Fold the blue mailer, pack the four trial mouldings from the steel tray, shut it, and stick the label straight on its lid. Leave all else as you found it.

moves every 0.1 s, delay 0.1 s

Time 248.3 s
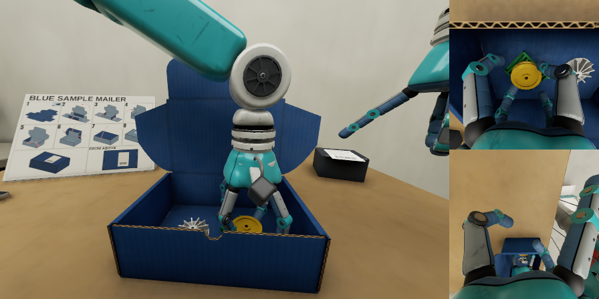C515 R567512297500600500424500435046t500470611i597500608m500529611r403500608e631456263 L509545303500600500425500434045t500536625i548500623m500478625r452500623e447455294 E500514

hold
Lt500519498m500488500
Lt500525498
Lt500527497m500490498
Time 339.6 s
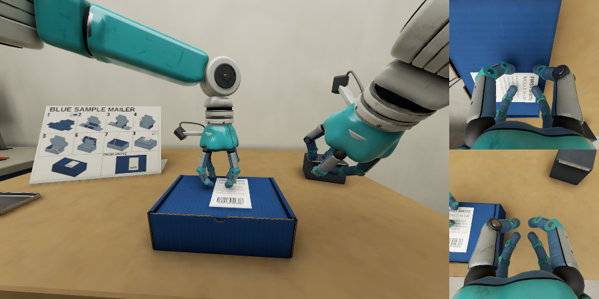C515 R546523318502572570570549448023t500482623i518500623m500518624r482500623e601439281 L496539331501600501434500575042t500528623i528500623m500473623r472500622e434469298 E500514

hold
hold
hold
R500499501
Lr496500503
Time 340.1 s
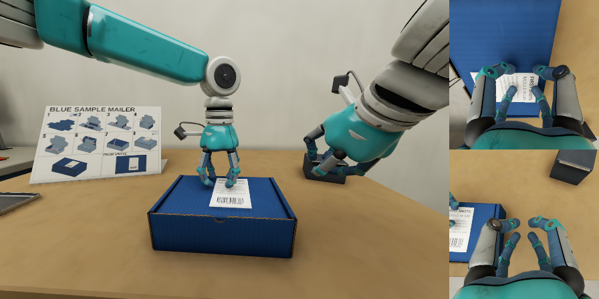C515 R546523318502572570570549448023t500482623i518500623m500518624r482500623e601439281 L496539331501600501434500575042t500528623i528500623m500472623r472500622e434469298 E500514

hold
Lt500501501r495500503
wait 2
L497503499498499494500
L496502500498500487500t500500499r494500502e476504501
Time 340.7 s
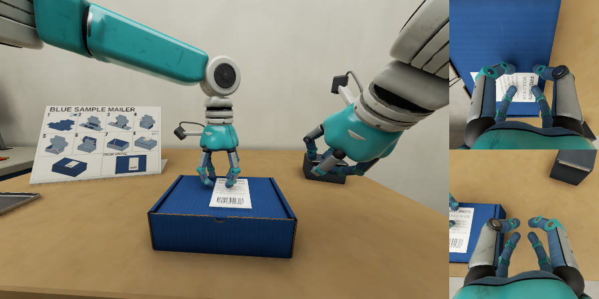C515 R546523318502572570570549448023t500482623i518500623m500518624r482500623e600439281 L496539331504600501433502574042t500528623i528500623m500472623r472500624e431469298 E500514

L496501499498500483500e470506500
L497499498498500483500t500501500r501500499e469512499
L498495498498500489500t500501501r503500498
L499490497499500497500t500501501r504500498
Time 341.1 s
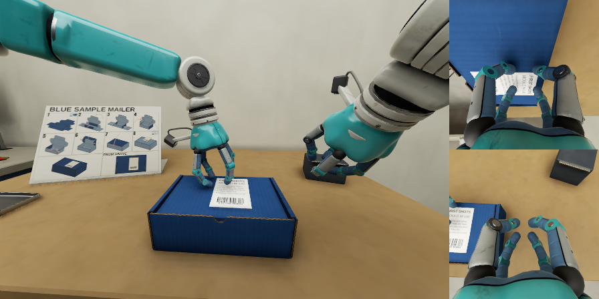C515 R546523318502572570570549448023t500482623i518500623m500518624r482500623e601439281 L495538331525597499435517574042t500528622i528500623m500472623r469500624e420471297 E500514

L501487489500500506500
L501488479501500512500
L501495473501500515500
L500501473501500514500e517485499
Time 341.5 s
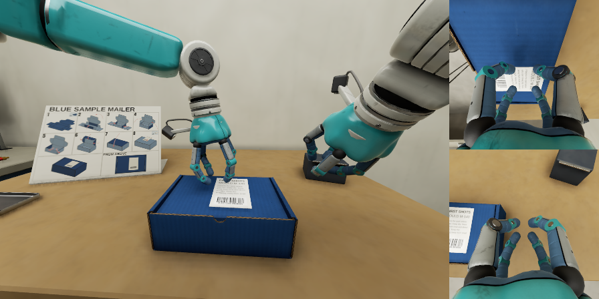C515 R546523318502572570570549448023t500482623i518500623m500518624r482500623e601439281 L495534324511599500434507574043t500528623i528500623m500472623r471500623e424465297 E500514

L500507479500500510500e515493500
L500511487500500506500e512501501
L500513494500500503500
L500511497
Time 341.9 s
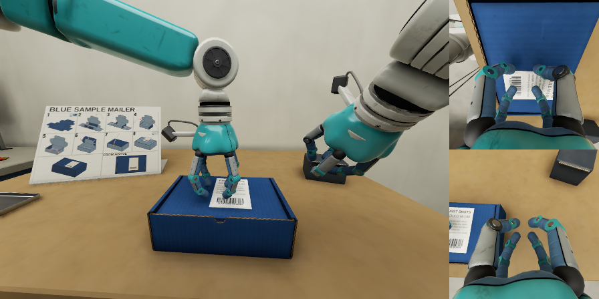C515 R546523318502572570570549448023t500482623i518500623m500518624r482500623e601439281 L495539318500600500433500574043t500528623i528500623m500472623r471500623e429464297 E500514

L500506499
Lm500499501
R500499500
hold
Lr499500501
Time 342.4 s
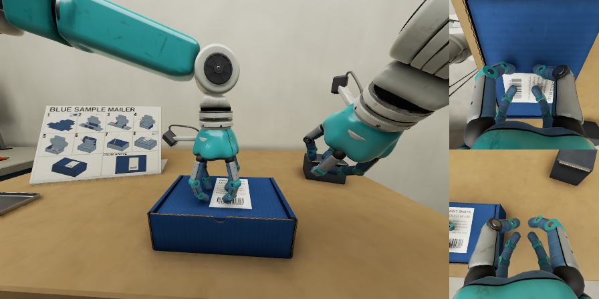C515 R546523318502572570570549448023t500482623i518500623m500518624r482500623e601439281 L495540318501600501433500574043t500528623i528500623m500473623r472500622e429465297 E500514

hold
Lm500498501
L498502499499500494500t500499500
L497500499499500487500
L497499499498500483500
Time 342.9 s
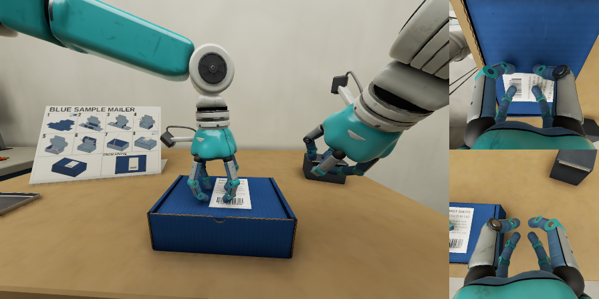C515 R546523318502572570570549448023t500482623i518500623m500518624r482500623e601439281 L495539318509600500433506574043t500528623i528500623m500471623r471500623e424466297 E500514

L498497499498500483500m500501500
L499493499498500488500t500500501m500501500r501500500
L499487499
L494473499500500499500e491484496
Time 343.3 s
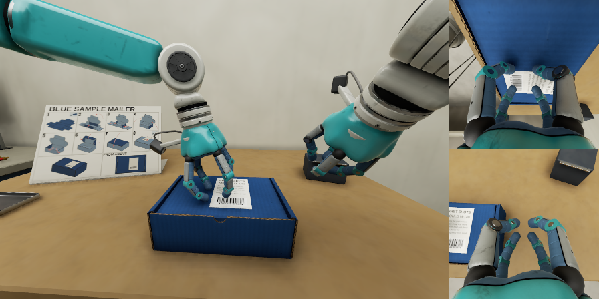C515 R546523318502572570570549448023t500482623i518500623m500518624r482500623e601439281 L494536318526597498435518574043t500528623i528500623m500472623r472500623e414468296 E500514

L486462499501501502500e489476494
L473464499500500505500e482475491
L463473499500500507500
L457480500500500508500
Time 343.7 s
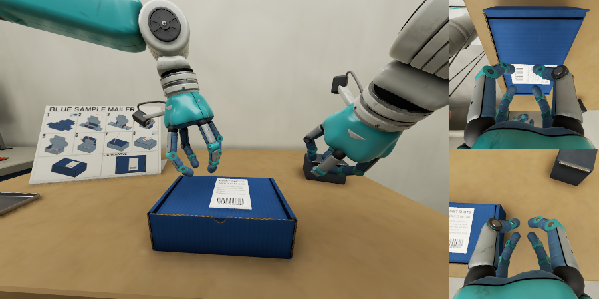C515 R546523318502572570570549448023t500482623i518500623m500518624r482500623e601439281 L484523318519598499434514574043t500528624i528500623m500472623r472500623e407459292 E500514

L455483499500500508500
L455483499500500508500
L455483499501500509500e477484484
L456483499501500509500
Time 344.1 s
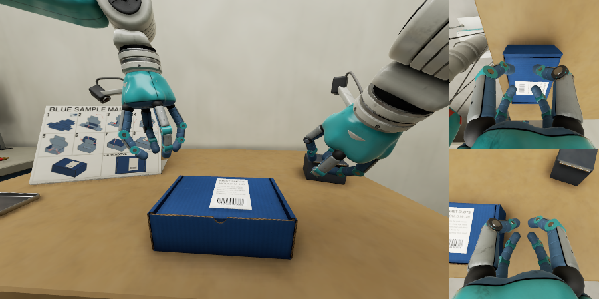C515 R546523318502572570570549448023t500482623i518500623m500518624r482500623e601439281 L464516318508600500433505574043t500528624i528500623m500472623r472500623e396453286 E500514

L459484499500500508500
L474490499500500505500
L490496499
hold
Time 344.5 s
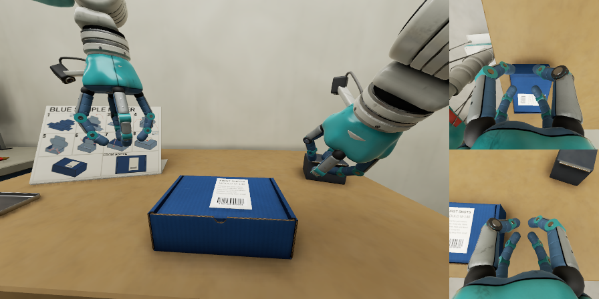C515 R546523318502572570570549448023t500482623i518500623m500518624r482500623e601439281 L452512317500600500433500574043t500528624i528500623m500472623r472500623e390450282 E500514

hold
hold
hold
hold
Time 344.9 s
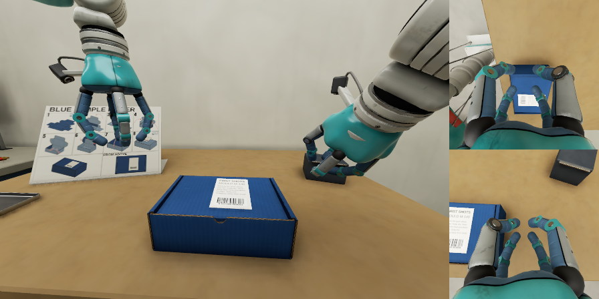C515 R546523318502572570570549448023t500482623i518500623m500518624r482500623e601439281 L452512317500600500433500574043t500528624i528500623m500472623r472500623e390450282 E500514

hold
hold
hold
hold
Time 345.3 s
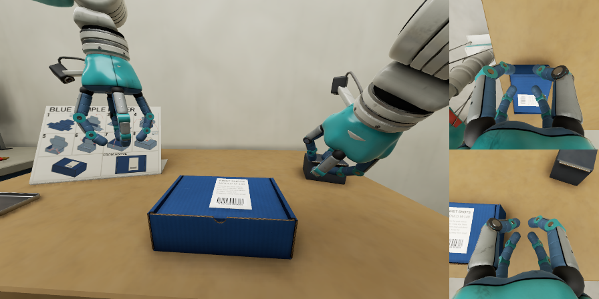C515 R546523318502572570570549448023t500482623i518500623m500518624r482500623e601439281 L452512317500600500433500574043t500528624i528500623m500472623r472500623e390450282 E500514

done
